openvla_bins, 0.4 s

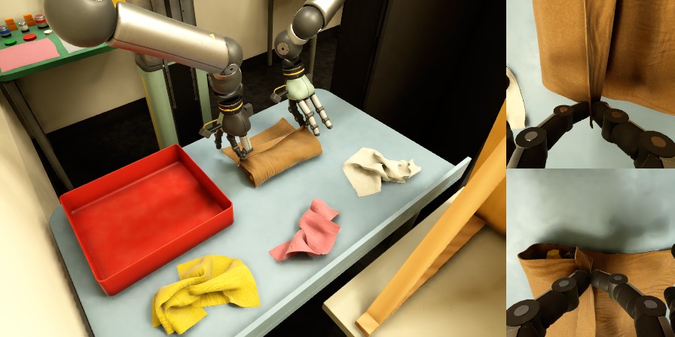R -34 -43 957, 13 72 68, -62 -48 62, 0, tips 0 -10 145, 23 78 145, 0 6 147, -23 77 145. L 152 -139 1043, 25 82 52, -56 -32 77, 0, tips 0 9 146, 23 -78 145, 0 -6 148, -23 -84 143. Base. Camera 714, -2 -71 -70

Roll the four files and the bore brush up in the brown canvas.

128 134 136 122 132 126 0 128 128 128 128 128 128 128 128 128 128 128 128 127 135 137 118 136 123 1 128 128 128 128 128 128 128 128 128 128 128 128 128 128 128
